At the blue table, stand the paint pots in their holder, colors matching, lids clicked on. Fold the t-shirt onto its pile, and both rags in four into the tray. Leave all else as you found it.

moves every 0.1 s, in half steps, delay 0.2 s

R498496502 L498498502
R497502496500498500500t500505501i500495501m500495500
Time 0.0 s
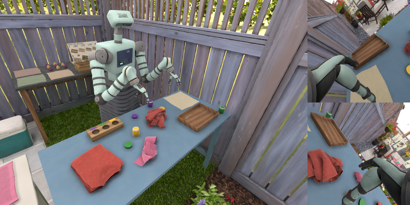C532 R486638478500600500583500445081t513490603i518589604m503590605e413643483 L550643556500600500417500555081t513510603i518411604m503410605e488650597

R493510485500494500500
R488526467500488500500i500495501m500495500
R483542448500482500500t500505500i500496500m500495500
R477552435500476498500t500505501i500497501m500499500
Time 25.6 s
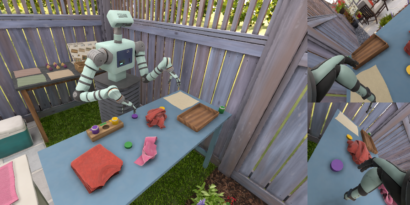C532 R461671486500600499599500511070t513498605i518581605m503580606e370646496 L550643556500600500417500555081t513510603i518411604m503410605e488650597

R519540541
R508546521500498498500
R501546508
R498544502
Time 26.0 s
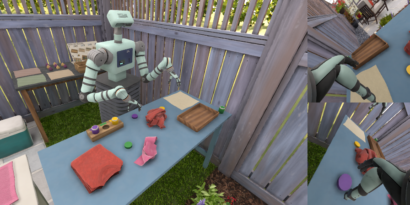C532 R469678500500600500598500519070t513498605i518581605m503580606e376651503 L551643556500600500417500555081t513510603i518411604m503410605e488650597

R500542500
R500530500
R498518500e502504510
hold
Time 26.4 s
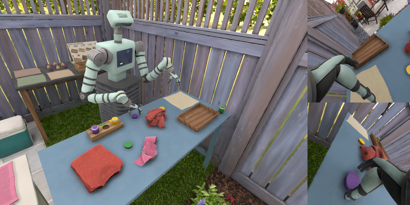C532 R469689501501600499598500520070t513498605i518581605m503580606e375652506 L550643556500600500417500555081t513510603i518411604m503410605e488650597

R498500502
hold
hold
Rt500502500i500497500m500498500
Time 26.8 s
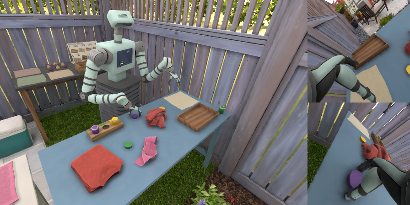C532 R469691501501600499598500520070t513498605i518581605m503580606e375652508 L550643556500600500417500555081t513510603i518411604m503410605e488650597

Rt500504500i500495500m500496500
Rt500504500m500496500
Rt500504500i500495500m500495500
Rt500504500i500495500m500495500
Rt500504500i500495500m500495500
Rt500504500i500495500m500495500
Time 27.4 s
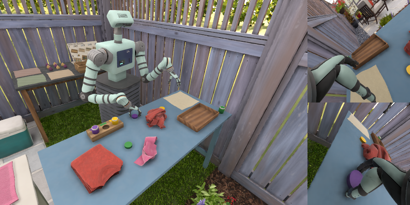C532 R469691501501600499598500520060t513503605i518575605m503575606e375652508 L550643556500600500417500555081t513510603i518411604m503410605e488650597

Rt500504500i500495500m500495500
Rt500504500i500495500m500495500
Rt500504500i500495500m500495500
Rt500504500i500495500m500494500
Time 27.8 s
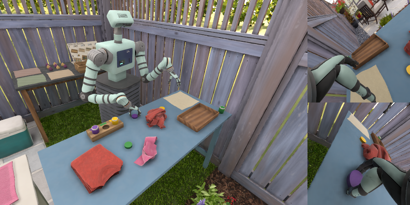C532 R469691501501600499598500520049t513507605i518568605m504569606e375652508 L550643556500600500417500555081t513510603i518411604m503410605e488650597

Rt500501500i500499500m500499500
Rt500507500i500497500m500498499
Rt501514499i500493499m500497499
Rt501518498i499490498m500495498
hold
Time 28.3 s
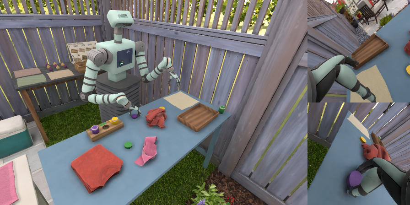C532 R469691501501600499598500520046t513508605i518566606m503567606e375652508 L550643556500600500417500555081t513510603i518411604m503410605e488650597

Rt501518497i499489498m500492498
hold
hold
R498486500
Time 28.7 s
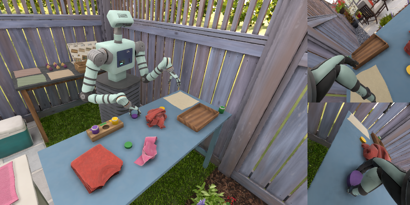C532 R469691501501600499598500520043t513510605i517565605m503566605e375652508 L550643556500600500417500555081t513510603i518411604m503410605e488650597

R498472500
R500452502
R500434502500500502500
R495424497t499517497m501493499e511492470
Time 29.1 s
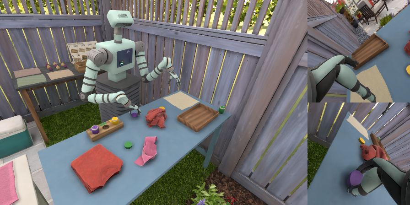C532 R469687501501600499598500520043t513510604i517565605m503566605e375652507 L550643556500600500417500555081t513510603i518411604m503410605e488650597

R489424486502502502500e506488464
R476436464502506500500e489480461
R461450440500512500500e470472465
R451466425500514500500e457468473
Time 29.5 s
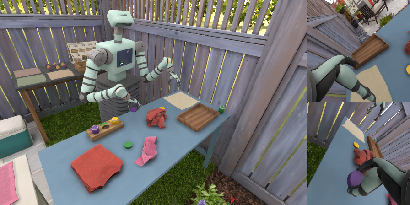C532 R467672498500600500598500519043t512510604i518565605m503566605e377650501 L551643556500600500417500555081t513510603i518411604m503410605e488650597

R446480420500516500500e452468482
R446486418500516500500e453468488
R446486418498514500500e458468489
R446486418498516500500t502517498e462470490
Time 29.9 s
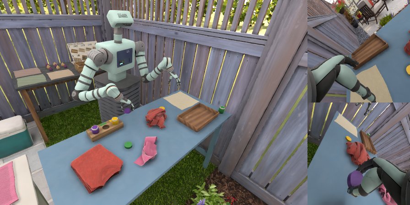C532 R457666482500600501600500508043t512510604i518565605m504566605e368644495 L550643556500600500417500555081t513510603i518411604m503410605e488650597

R446486418498516500500e468474491
R442486421498516500500e471474495
R437488425498516502500e472476501
R431492439500514502500e469480511
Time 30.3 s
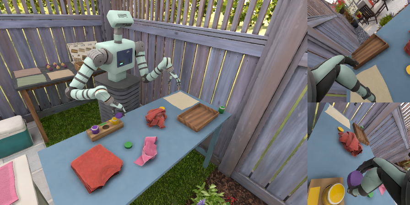C532 R445663463500600500600500496043t512510604i518565605m504566605e359637493 L550643556500600500417500555081t513510603i518411604m503410605e488650597

R425496452500514500500
R419500463498514500500
R416502472498512500500
R418506473498512502500e471492535
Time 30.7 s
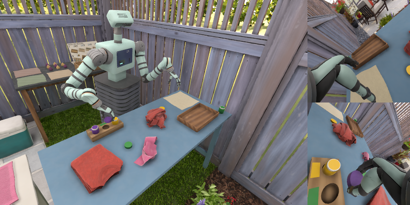C532 R429662450500600501599500485043t513510604i518565605m504566605e352632495 L550643555500600500417500555081t513510603i518411604m503410605e488650597

R425512476498512502500e481498532
R451520484e492504524
R475526494e501510516
R490522500e506512509
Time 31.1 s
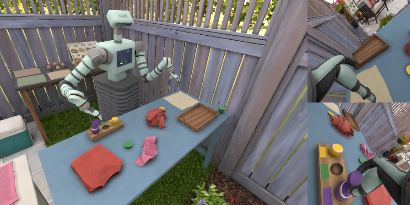C532 R412665444500600500597500477043t513510604i518564605m504566605e345630503 L550643556500600500417500555081t513510603i518411604m503410605e488650597

R498514502
R500504502
hold
hold
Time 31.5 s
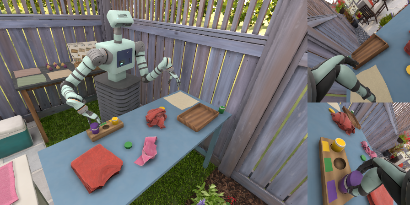C532 R410670443500600500597500477043t513510604i518564605m504566605e346632505 L550643556500600500417500555081t513510603i518411604m503410605e488650597

R501498504
R501500504498502500500
R499500504496502501500
R499502506496500501500
R499504508496500499500
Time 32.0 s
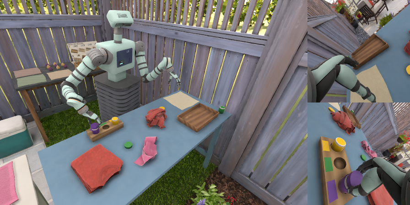C532 R410670443499600499597500476043t513510604i518564605m504566605e346633506 L550643556500600500417500555081t513510603i518411604m503410605e488650597

R499506506
R501506504498500500500
R500506502
R500506502
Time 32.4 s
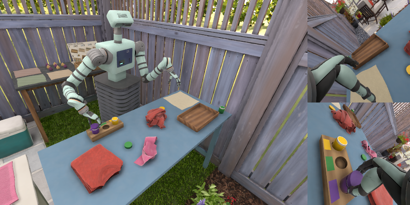C532 R410672444500600497597500476043t513510604i518564605m504566605e346634508 L550643556500600500417500555081t513510603i518411604m503410605e488650597

R500504502
R498502502
hold
R498500502
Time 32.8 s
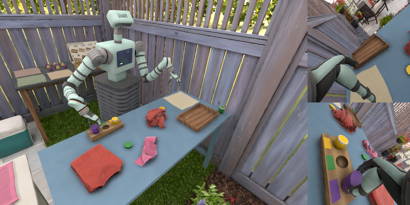C532 R410674444500600496597500476043t513510604i518564605m504566605e347635508 L550643556500600500417500555081t513510603i518411604m503410605e488650597

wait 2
R498502502t502526495i500484497m500490498
Rt503530493i500481496m500489498
R498504502t503531492i499480495m500488497
Rt503532492m500488497
R500506502t503531492
R500508502
R498510500
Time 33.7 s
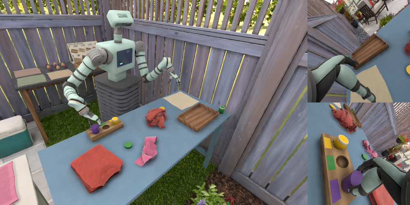C532 R410674444500600496597499476041t513511604i518564605m503566605e347635509 L550643556500600500417500555081t513510603i518411604m503410605e488650597

R498512500
hold
R498514500
hold
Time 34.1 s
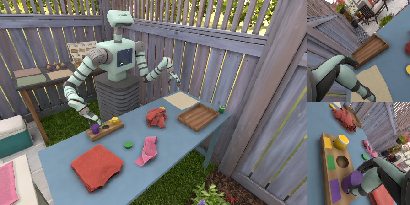C532 R410674444500600496597499476041t513510604i517563605m502565605e347635509 L550643556500600500417500555081t513510603i518411604m503410605e488650597

hold
R498512500
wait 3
R498514500
R498516500
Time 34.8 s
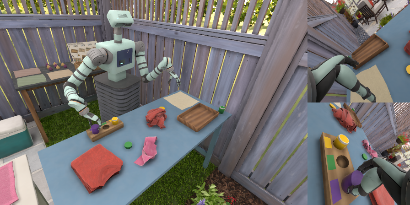C532 R410675444500600496597499476041t513510604i517563605m502565605e347636509 L550643556500600500417500555081t513510603i518411604m503410605e488650597

R498516500
R498518500
R498518500
hold
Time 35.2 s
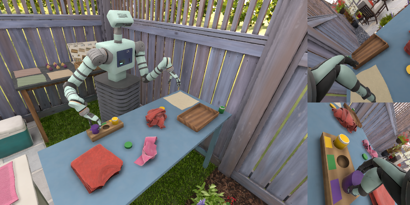C532 R410675444500600496597499476041t513510604i517563605m502565605e347636509 L550643556500600500417500555081t513510603i518411604m503410605e488650597

hold
R498516498
hold
hold
R498506500
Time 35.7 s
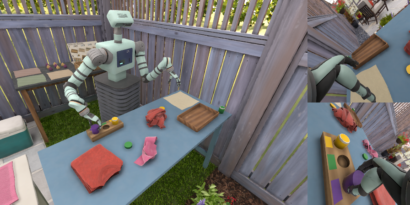C532 R410676444500600496597499476041t513510604i517562605m502565605e348636509 L550643556500600500417500555081t513510603i518411604m503410605e488650597

Rt500523495i500487497m501491498
Rt500508499i500496499m500497499
Rt500499500i500501500m500501500
Rt500498500i499502500m500501500
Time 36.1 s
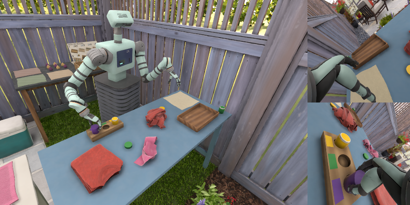C532 R410677444500600496597499476038t514512604i518561605m502565605e348637509 L550643556500600500417500555081t513510603i518411604m503410605e488650597

Rt500498500i499502500m500502500
Rt499498500i500502500m500502500
Rt499495500i500507500m500506500
Rt499491500i500514500m501510500
